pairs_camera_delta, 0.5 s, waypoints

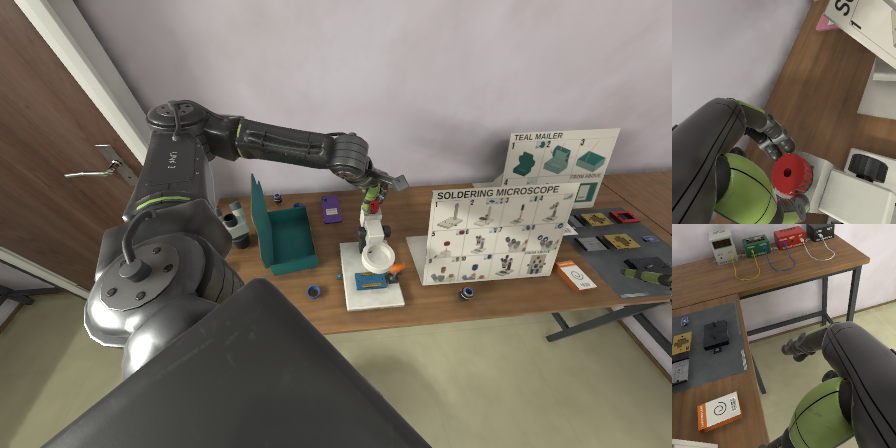R 621 116 416, 32 1 95, 88 36 -30, 96, tips 15 -11 123, 23 103 125, 7 105 125, -10 40 66, -21 39 59. L 100 -53 607, 1 65 76, -60 61 -51, 40, tips 15 -19 124, 24 -74 126, 6 -74 125, -10 -40 66, -22 -39 59. Base. Head 43 50. Camera 666, 0 -65 -76

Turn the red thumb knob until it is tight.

R: position x=+2 y=+1 z=+1 rotation rx=+0.0 ry=+0.0 rz=+0.0 thumb thumb_x=+0 thumb_y=-1 thumb_z=+1 index index_x=+0 index_y=+2 index_z=+0 middle middle_x=+0 middle_y=+0 middle_z=+0 ring ring_x=+0 ring_y=+0 ring_z=+0 little little_x=+0 little_y=+0 little_z=-1 | L: position x=+1 y=+0 z=+0 rotation rx=+0.1 ry=-21.5 rz=-25.1 grip=-8 thumb thumb_x=+0 thumb_y=-4 thumb_z=+0 index index_x=+0 index_y=+7 index_z=+0 middle middle_x=+0 middle_y=+5 middle_z=+0 ring ring_x=+0 ring_y=+0 ring_z=+0 little little_x=+0 little_y=+0 little_z=+0 | base forward=+0 left=+0 turn_left=+0.0
